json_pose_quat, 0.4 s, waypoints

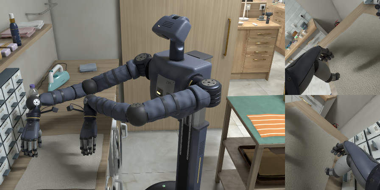R 710 -237 967, 1 2 -100, 59 81 2, 56, tips 15 12 124, 21 82 125, 4 82 125, -12 83 122, -28 85 109. L 521 -100 967, 2 2 -100, -65 -76 -2, 56, tips 15 -11 124, 21 -82 125, 4 -82 125, -12 -82 122, -27 -85 109. Base. Camera 939 877 1774, -55 -70 -45, -79 62 -1
{"right": {"position": [0.710, -0.237, 0.967], "rotation": [0.004, 0.310, 0.951, 0.011], "gripper": 0.056, "thumb": [0.015, 0.012, 0.124], "index": [0.021, 0.082, 0.125], "middle": [0.004, 0.082, 0.125], "ring": [-0.012, 0.083, 0.122], "little": [-0.028, 0.085, 0.109]}, "left": {"position": [0.521, -0.100, 0.967], "rotation": [0.012, -0.937, 0.349, -0.004], "gripper": 0.056, "thumb": [0.015, -0.011, 0.124], "index": [0.021, -0.082, 0.125], "middle": [0.004, -0.082, 0.125], "ring": [-0.012, -0.082, 0.122], "little": [-0.027, -0.085, 0.109]}, "base": [0.000, 0.000, 0.000]}

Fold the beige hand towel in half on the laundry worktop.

{"right": {"position": [0.707, -0.240, 0.914], "little": [-0.028, 0.086, 0.109]}, "left": {"position": [0.518, -0.106, 0.914], "middle": [0.004, -0.083, 0.125], "ring": [-0.012, -0.083, 0.122], "little": [-0.027, -0.084, 0.109]}}
